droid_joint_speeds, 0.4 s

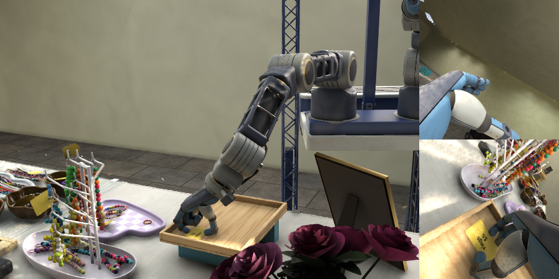R joints 25 77 5 42 132 -61 -80, 800 -500 67, 0 0 -100, -17 -98 0, 21, tips 14 15 91, 14 60 91, 5 36 62, -9 34 56. L joints -19 2 2 131 -1 -61 79, 667 -73 581, 53 -84 15, -77 -54 -34, 81, tips 13 10 103, 18 -89 104, 3 -89 105, -11 -90 102. Torso joints 537. Camera 1799 -338 583, -95 -12 -28, -11 99 -4

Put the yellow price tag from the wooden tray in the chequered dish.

[0.00, -0.02, 0.00, 0.01, 0.00, -0.01, 0.00, 0.96, 0.001, 0.009, -0.003, 0.002, -0.007, -0.002, 0.000, 0.000, -0.011, 0.000, 0.000, -0.006, 0.00, 0.00, 0.00, 0.00, 0.00, 0.00, 0.00, 0.00, 0.000, 0.000, 0.000, 0.000, 0.000, 0.000, 0.000, 0.000, 0.000, 0.000, 0.000, 0.000, 0.000]
